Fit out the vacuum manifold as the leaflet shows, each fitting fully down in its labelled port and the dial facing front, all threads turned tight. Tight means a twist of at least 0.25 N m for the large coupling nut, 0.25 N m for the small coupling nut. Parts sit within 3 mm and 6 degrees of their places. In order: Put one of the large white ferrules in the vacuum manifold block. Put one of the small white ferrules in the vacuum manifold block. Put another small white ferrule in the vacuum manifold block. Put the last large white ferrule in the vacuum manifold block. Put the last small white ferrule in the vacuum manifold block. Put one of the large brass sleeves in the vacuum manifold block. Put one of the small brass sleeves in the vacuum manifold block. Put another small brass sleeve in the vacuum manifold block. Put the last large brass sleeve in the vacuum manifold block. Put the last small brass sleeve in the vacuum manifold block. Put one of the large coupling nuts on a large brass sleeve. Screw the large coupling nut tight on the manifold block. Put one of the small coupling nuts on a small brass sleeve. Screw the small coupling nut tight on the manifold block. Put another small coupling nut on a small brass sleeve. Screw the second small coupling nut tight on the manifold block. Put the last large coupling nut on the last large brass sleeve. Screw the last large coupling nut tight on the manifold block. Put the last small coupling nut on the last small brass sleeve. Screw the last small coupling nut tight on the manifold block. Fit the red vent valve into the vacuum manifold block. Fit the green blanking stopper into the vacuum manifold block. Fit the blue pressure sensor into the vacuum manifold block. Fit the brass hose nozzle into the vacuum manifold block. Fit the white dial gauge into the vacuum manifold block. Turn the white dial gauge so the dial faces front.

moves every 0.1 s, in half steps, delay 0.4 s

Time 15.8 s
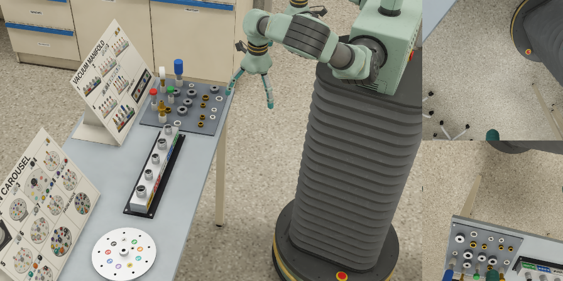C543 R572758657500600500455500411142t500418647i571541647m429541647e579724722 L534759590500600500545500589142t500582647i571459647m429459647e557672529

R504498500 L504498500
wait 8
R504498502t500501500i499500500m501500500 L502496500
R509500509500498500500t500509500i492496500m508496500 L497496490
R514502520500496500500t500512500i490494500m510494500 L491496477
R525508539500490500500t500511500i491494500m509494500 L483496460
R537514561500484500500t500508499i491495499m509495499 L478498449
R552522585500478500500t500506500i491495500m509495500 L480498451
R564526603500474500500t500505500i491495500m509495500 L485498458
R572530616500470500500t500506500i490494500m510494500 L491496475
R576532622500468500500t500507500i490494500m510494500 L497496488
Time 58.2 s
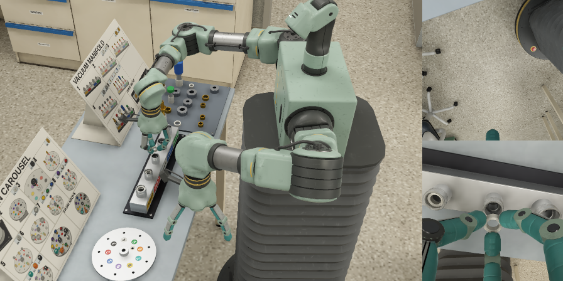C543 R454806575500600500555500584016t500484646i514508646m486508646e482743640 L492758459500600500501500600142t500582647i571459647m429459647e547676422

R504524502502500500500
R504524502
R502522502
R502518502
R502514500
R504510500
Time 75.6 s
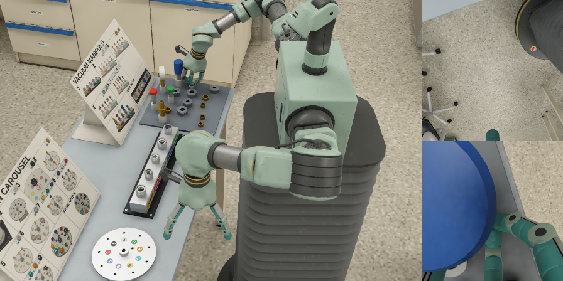C543 R479829695479597514588513546000t500493647i507504647m494504647e553736694 L492758460500600500501500600142t500582647i571459647m429459647e547676422

R526498501
R528496499
R526496499
R520496500
R512496499
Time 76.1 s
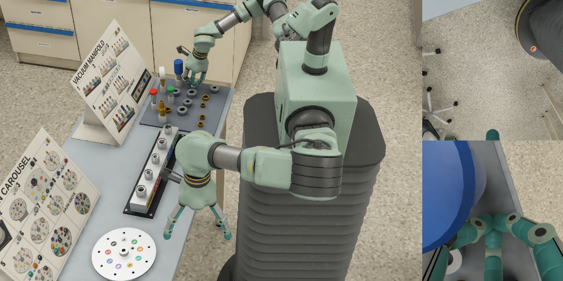C543 R481829695479597514588513546000t500493647i507504647m494505647e554735694 L492758460500600500501500600142t500582647i571459647m429459647e546676422

R506494499
R504484499
R502476498
R502476500
hold
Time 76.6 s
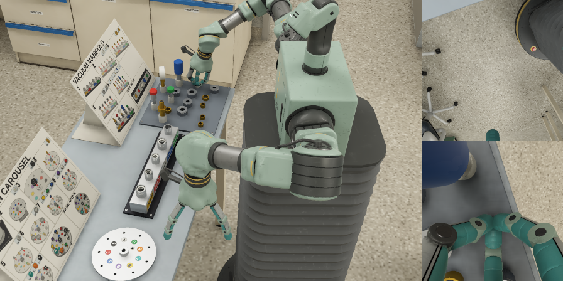C543 R485829695479597514588513546000t500493647i507504647m494505647e557734694 L492758460500600500501500600142t500582647i571459647m429459647e546676422

R502492498
hold
hold
R502490500493508493500
R500480500486514484500
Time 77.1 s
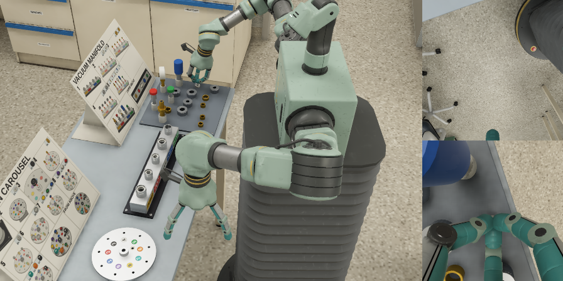C543 R486826695478597514588513546000t500493647i507504647m494505647e558732694 L492758460500600500501500600142t500582647i571459647m429459647e546676422

R500474500481518477500
R502476496479520473500
R503488494481518474500t500498498i499499498m500500498
R503502492485516478500t500489500i506504500m492505500
R503504494490510485500t500485500i511507500m486509500
Rt500486501i511507501
